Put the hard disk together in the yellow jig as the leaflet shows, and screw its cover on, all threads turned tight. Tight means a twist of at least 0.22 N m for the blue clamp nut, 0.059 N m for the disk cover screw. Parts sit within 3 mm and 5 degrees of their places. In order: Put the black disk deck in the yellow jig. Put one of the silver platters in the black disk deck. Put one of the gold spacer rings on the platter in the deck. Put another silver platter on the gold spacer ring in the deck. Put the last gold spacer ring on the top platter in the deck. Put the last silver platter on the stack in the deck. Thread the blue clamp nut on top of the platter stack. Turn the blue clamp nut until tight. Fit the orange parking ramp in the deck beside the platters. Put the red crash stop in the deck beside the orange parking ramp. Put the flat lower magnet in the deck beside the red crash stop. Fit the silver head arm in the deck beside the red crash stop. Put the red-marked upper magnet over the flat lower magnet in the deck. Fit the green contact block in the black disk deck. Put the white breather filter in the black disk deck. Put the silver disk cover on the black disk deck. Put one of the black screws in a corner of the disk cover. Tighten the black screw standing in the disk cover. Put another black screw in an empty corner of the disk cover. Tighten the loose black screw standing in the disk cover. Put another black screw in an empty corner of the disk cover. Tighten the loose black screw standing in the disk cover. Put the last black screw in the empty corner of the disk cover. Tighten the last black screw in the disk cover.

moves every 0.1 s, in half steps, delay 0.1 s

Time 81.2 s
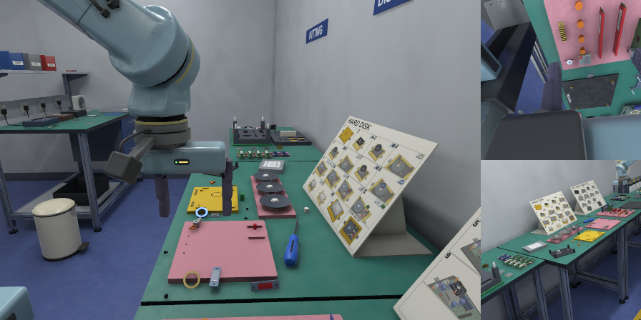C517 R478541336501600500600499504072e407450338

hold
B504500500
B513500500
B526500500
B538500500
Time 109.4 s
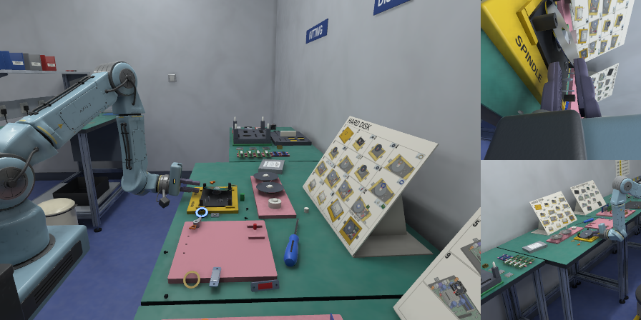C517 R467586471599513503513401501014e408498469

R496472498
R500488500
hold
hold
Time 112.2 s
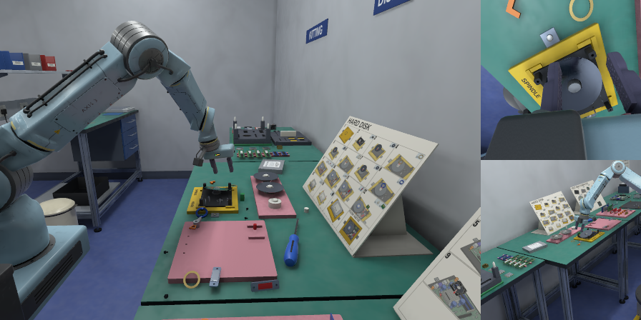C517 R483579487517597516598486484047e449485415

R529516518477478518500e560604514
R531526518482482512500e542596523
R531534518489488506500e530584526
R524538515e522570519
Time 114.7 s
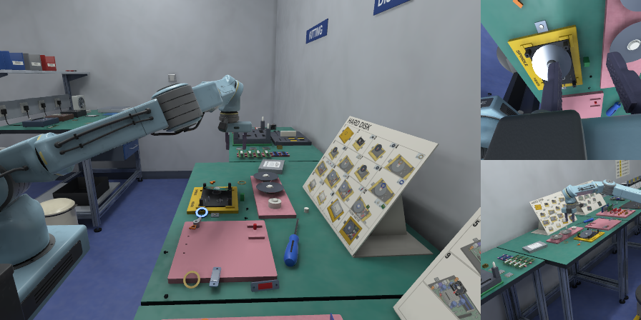C517 R492560494499600499600501504047e464514418

R500502504503504497500
R500502504504504495500
R501502507505504494500
R500502509507506494500
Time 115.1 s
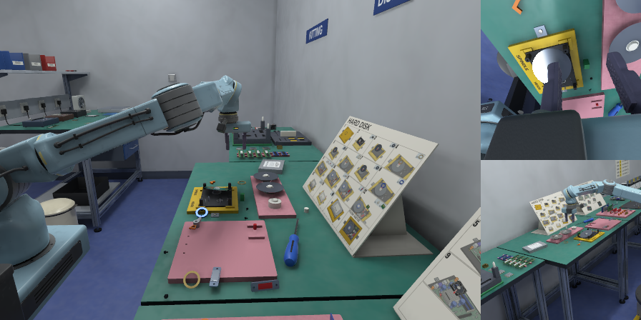C517 R492560495503600501600497501047e465513417

R500502511508506493500
R501502512509506491500
R501502513510506491500
R502502516513508490500
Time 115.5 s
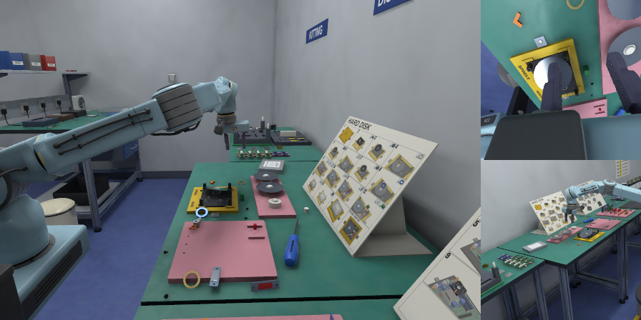C517 R492561498509599507600491496047e465513416

R501500518516508489500e501494487
R497500521516506488500e500492485
R496498523518506488500e502494486
R496496524520506489500e503496484
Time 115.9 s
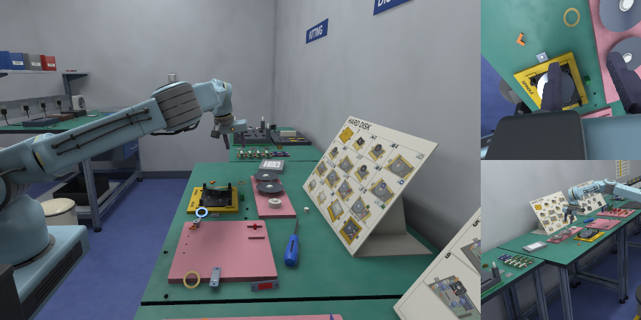C517 R492561502518597518598484490047e466513413

R493494525523504488500e504498482
R488490527525502487500e503498479
R484488530526500490500e503496479
R480486530528498491500e503496479
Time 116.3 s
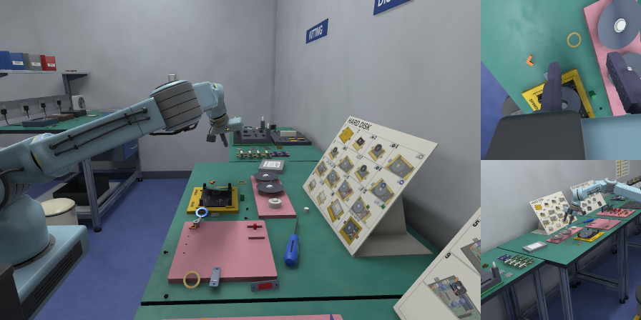C517 R490560508526590534596478484047e466512410

R475484532532496492500e503496479
R466480531534494493500e504498477
R460476530534490493500e504496477
R449474530535486496500e502494477
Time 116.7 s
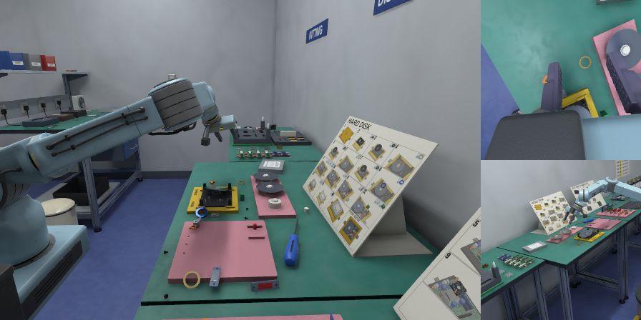C517 R484556515529578555596477482047e467511405

R442472527534484498500e502496477
R438474525532484501500e499494482
R440484530530488507500e495484498
R460504537523498512500e485470519
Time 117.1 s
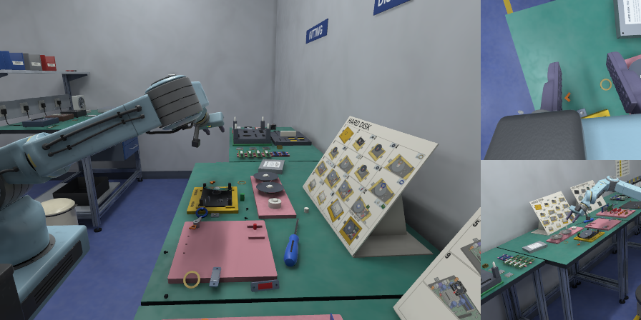C517 R471550521522562575597480487047e467509401

R480520539514506517500e474458539
R493522536509510519500e468454547
R498516530507510518500e464450545
R499512526507510518500e461450544
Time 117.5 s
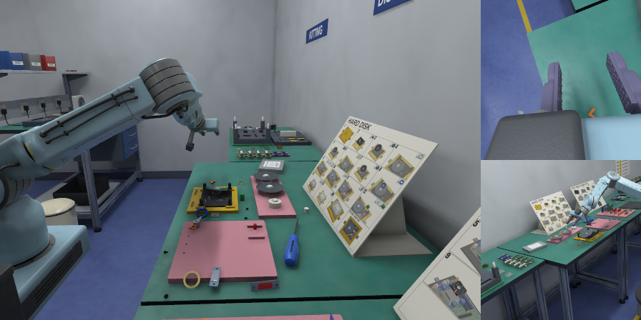C517 R467554528519556581598494481047e462501408

R502506521505508518500e457450542
R502500514504508520500e455450537
R503494508503508519500e452452533
R505490504500508520500
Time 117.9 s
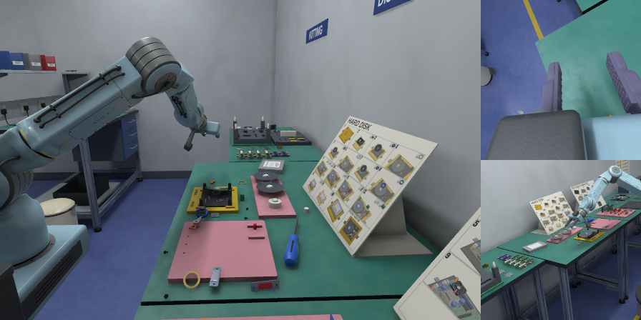C517 R468554532516555582596509475047e453491417

R509482500499508522500
R516472494498510519500e445450526
R522464490495512515500e445452521
R525456487496516514500
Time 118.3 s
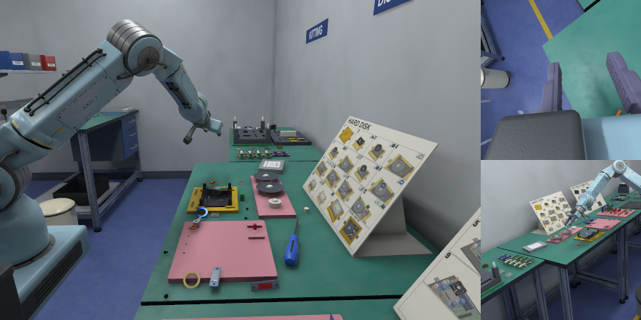C517 R470549532514558580592522468047e442481423

R528448486496518514500
R527446484496516514500e449464512
R523464482492510514500e467480509
R517500481485500515500e487498514
